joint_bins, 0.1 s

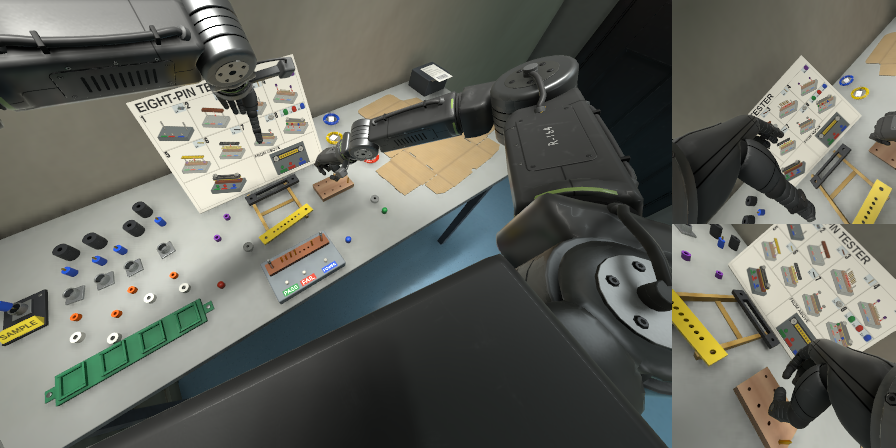R joints 89 47 -123 91 64 -22 35, 573 -206 883, 0 1 -100, 87 50 0, 6, tips 15 26 90, 15 53 92, 5 37 62, -8 34 55, -18 33 50. L joints 112 10 -106 89 74 -71 84, 567 -47 1121, 0 0 -100, -100 0 0, 81, tips 13 10 103, 18 -89 104, 3 -90 105, -11 -90 102, -24 -88 86. Torso joints 779. Base. Camera 117 -29 1433, 47 -21 -86, -40 -92 0

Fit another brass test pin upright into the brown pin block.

118 127 138 117 141 126 107 20 128 128 128 128 128 128 128 128 128 128 128 128 128 128 128 128 128 128 128 128 128 128 255 128 128 128 128 128 128 128 128 128 128 128 128 128 128 128 128 128 128 128
